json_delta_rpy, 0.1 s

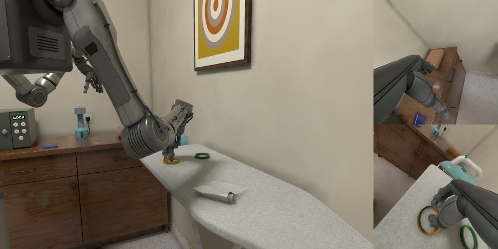R 505 -332 898, -1 0 -100, 71 70 -1, 27, tips 18 33 148, 28 78 149, 8 78 149, -12 48 79, -26 47 70. L 729 265 1195, 0 0 -100, -100 0 0, 114, tips 18 13 147, 25 -124 148, 5 -124 149, -15 -125 145, -33 -123 122. Camera -483 -795 1205, 92 35 -15, 35 -93 -1

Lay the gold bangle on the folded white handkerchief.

{"right": {"grip": 0.22, "thumb": {"thumb_x": -0.1, "thumb_y": 2.2, "thumb_z": -0.1}, "index": {"index_x": 0.1, "index_y": -1.7, "index_z": 0.0}, "middle": {"middle_x": -0.1, "middle_y": -2.5, "middle_z": -0.1}}}
